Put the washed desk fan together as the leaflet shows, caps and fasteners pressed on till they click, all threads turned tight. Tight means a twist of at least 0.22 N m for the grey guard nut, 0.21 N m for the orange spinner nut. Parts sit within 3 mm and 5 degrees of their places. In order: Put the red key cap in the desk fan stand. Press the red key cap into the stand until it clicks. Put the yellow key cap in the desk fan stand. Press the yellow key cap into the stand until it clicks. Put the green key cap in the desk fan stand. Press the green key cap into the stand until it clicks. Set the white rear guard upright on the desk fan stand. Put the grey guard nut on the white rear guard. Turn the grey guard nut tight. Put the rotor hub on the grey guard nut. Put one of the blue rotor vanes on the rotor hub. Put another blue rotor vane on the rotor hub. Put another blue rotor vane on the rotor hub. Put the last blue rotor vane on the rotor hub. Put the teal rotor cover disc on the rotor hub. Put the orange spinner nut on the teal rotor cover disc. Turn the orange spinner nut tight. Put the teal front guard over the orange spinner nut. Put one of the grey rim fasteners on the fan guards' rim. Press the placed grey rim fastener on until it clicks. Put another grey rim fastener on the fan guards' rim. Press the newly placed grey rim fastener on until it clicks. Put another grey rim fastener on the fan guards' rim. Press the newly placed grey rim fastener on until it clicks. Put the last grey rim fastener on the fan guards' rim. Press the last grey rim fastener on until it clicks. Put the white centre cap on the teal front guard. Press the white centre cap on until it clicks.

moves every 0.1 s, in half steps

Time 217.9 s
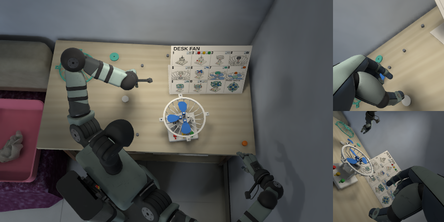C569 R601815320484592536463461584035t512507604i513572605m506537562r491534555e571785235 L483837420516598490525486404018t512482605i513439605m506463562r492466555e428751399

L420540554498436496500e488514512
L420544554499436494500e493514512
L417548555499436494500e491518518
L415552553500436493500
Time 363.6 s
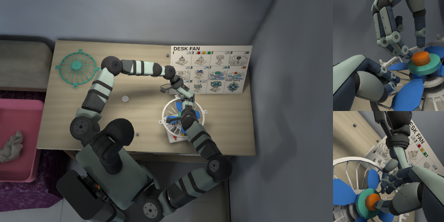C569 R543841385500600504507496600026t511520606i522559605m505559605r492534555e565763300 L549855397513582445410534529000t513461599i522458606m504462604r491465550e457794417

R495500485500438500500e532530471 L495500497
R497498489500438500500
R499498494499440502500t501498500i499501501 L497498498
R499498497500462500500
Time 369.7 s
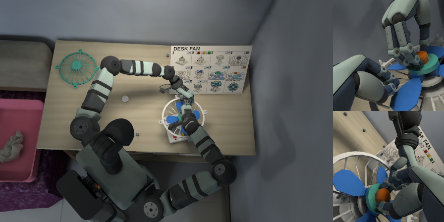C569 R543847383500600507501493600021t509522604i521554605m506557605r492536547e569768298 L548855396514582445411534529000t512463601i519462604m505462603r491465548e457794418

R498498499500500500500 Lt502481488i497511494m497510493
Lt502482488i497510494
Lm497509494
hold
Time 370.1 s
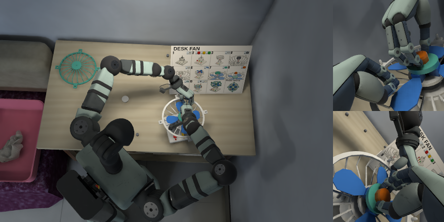C569 R543847383500600506500494600021t510522604i521554605m506557605r492536547e569768298 L548855397514582445411534529000t513464600i518461604m506462603r491464547e457794418

Rt512524491i497489496m499486494 Lt501486491i499508496m497506496r500499498
R501500498503496499500t500507499i499497499m500496499 Lt499493495i501504499m497502499
R501500498503486499500t496499500i500501500m500501500 Lt498501499i501499501m497498501r500499498
R501500498500478500500t496499500 L501498498499500502500t498509502i501494503m498494504
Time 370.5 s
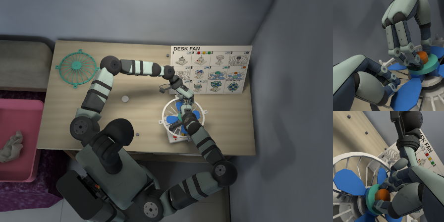C569 R543847383500600507495493600023t513521604i521554605m506558606r492536547e570769297 L548855397514582445411534529000t512464599i521462604m503462603r491463546e456794418

R501500498500476500500i500501500m500501500 L504498500r500500501
R501498498500482500500t497499500i500501500m500501500 L506496499t499507503i500497501m501497502r500501503
R502496497t497497499i500504500m500503500 L506488499t501490497i498506497m500506496r500502504
R501486498500498500500t498494499i500507500m500507499r500499503 L506470499t503477490i495512494m499513491
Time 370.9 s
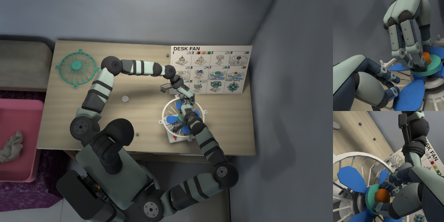C569 R543847383499600507482493598028t511518604i521557605m506560606r492536547e571770296 L549854397513582444410534529000t511470601i521460605m503459605r491464548e457794417

R498474499t500494499i499508500r500499504 L503454499t504474488i495513493m499514491r501500500
R497460498t502497501m500503500r500499504 L499440497t503483493i497506497m499509495r500499498
R498458496r500499505 L498436496t502491496i499501499m497504498
R499472497r500499504 L499458497t501499500i501499501m497501500r500499498
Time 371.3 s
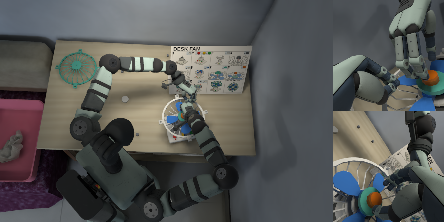C569 R543840383499600507482493598039t512513604i520565605m506565605r492534552e569766294 L550843397513582444410534529000t512464600i520463604m505461604r491464547e456788417

Rr500499503 Lt500508502i501495502m499497502r500499498
L500500500i501496502r500499500
Rr500500501 Lr500501502
Lt501497499i499503499m500503498r500502504
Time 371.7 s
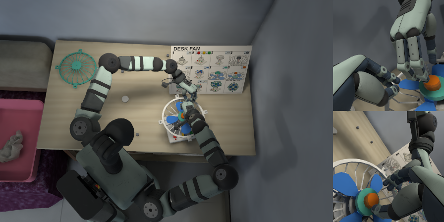C569 R544839383499600507482493598039t512514605i520565605m506565605r492533555e569766294 L550841397513582444410534529000t512471602i521459605m504458606r491463547e456787417

Lt502483493i497509496m500509494
R498498496 L498498496t504473487i496513493m499514491r500500501
R498498496 Lt503478489i496511494m500511493r500499499
Lt502488495i498507497m500506497r500499498
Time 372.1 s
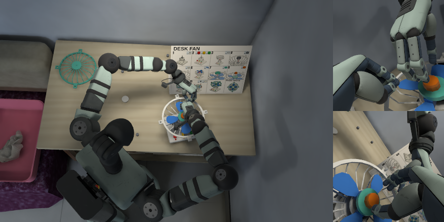C569 R543838383499600507482493598039t512514605i520565605m506565605r492534555e569766294 L550841397513582444410534529000t513462600i518461604m505463603r491465549e455787417

Lt501497498i501504498m499502499
R498498499 Lt499505501i501500500m499498501r500499498
Lt498509502i500496501m499496502r500499498
Lr500501500
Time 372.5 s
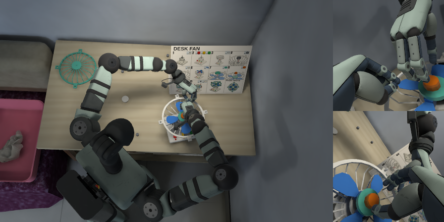C569 R543838383499600507482493598039t512514605i520565605m506565605r492534555e569766294 L550841397513582444410534529000t513466600i521460605m504462604r491463547e455787417

L497498498t499506502r500501502
R500486496t501496500i500504501m500504500 L496484500t499506502i501494502m501494502r500501503
R502468492502498501500t501493500i500507501m500507500 L495466504503498499500t500520504i502477504m502475505r500501504
R517456476504498500500i500506500 L476462520504488500500t500532502i502462501m501462503r500502506
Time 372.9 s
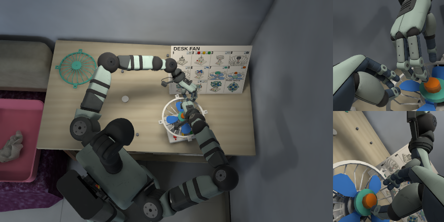C569 R543837383499600507482493598042t513512605i520567606m506567605r492534555e569764292 L549839397513582445410534529006t511473603i522454607m504456606r491465549e454785416

R539456451506496501500t500496500 L447478545503474502500t501533500i498461497m500463500r500502506
R561460427509494501500e529518400 L418494560505462503500t501524497i497474495m500473496r500501504
R573464411511490502500 L401504566510454504500t501510498i497490497m500487496
R580468404514490504500 L393510563510446506500t500495500i499501500m500498498e367494495
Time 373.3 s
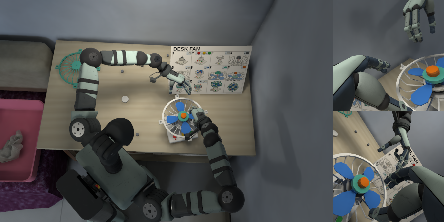C569 R553828372498599512478487597052t513507605i520572605m506572605r492534555e573767272 L537836408523584452406531510081t512509604i521414605m505414607r492467555e434779418

R583470403516488505500 L391514559509442508500t500491501i499503500m500503499e363508486
R584472402516488505500 L390516557509440508500t500492501i500501500m500504500
R584474402514488504500 L392516553508438510500t500494501i500498499m500504500
R585476404514490504500 L396518551505436510500t500495500i500497498m500505500
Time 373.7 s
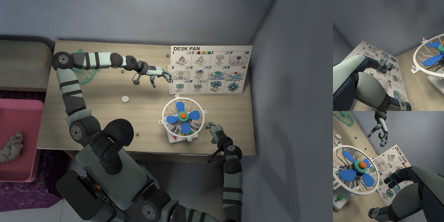C569 R573821349492597525470474592052t513507605i520572605m506572605r492534555e574778246 L512839422536589473410527466069t512500605i520421607m505416605r491467555e405783413

R585476404513490506500 L399518550504436512500t500498500i500495498m500501500
R585478404513490506500 L403520546504436512500t500510499i500493498m500495500
R584478406511490505500 L406520545503436514500t500513498i500490497m500492500
R574482419510492504500 L406518545501436514500
